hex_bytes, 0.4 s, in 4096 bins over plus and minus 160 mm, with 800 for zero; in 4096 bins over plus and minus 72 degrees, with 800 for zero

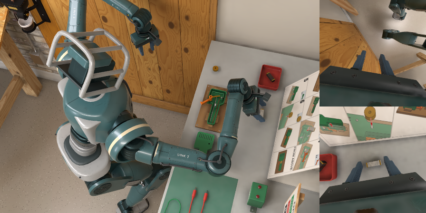R 294 1503 770, 54 84 -9, -18 0 -98, 63. L -175 1443 1063, -2 100 -1, -87 -2 -49, 40. Base. Camera 1532, -7 88 47, 100 8 0

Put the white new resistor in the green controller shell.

7F87FD83B800800800DFD800800800800800800A28800800800
